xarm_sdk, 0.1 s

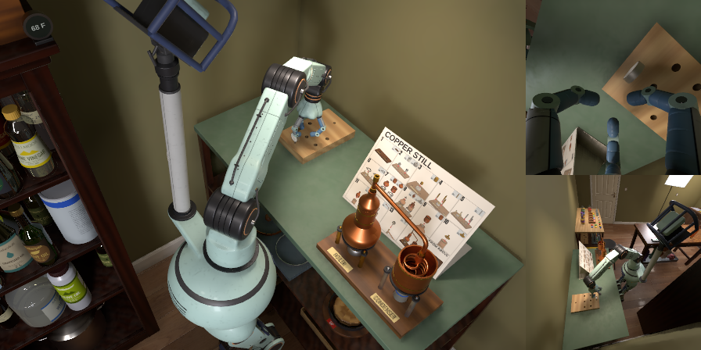R 479 279 981, -20 -5 -98, 97 13 -20, 42, tips 0 -29 132, 25 14 133, -26 14 133. Base. Camera -357 -644 2157, 38 54 -75, 82 -57 0
arm.set_servo_cartesian([479.2, 279.0, 980.9, -168.3, 1.3, 97.9])
arm.set_gripper_position(254)
arm.move_thumb(0.0, -29.2, 132.1)
arm.move_index(25.3, 14.3, 132.6)
arm.move_middle(-25.6, 14.4, 132.8)
base.move(0.0, 0.0, 0.0)

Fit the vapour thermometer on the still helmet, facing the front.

arm.set_servo_cartesian([484.6, 309.8, 969.0, -175.5, 0.8, 92.4])
arm.set_gripper_position(252)
arm.move_thumb(0.0, -29.3, 132.2)
arm.move_index(25.5, 14.4, 132.7)
arm.move_middle(-25.7, 14.6, 132.3)
base.move(0.0, 0.1, 0.0)
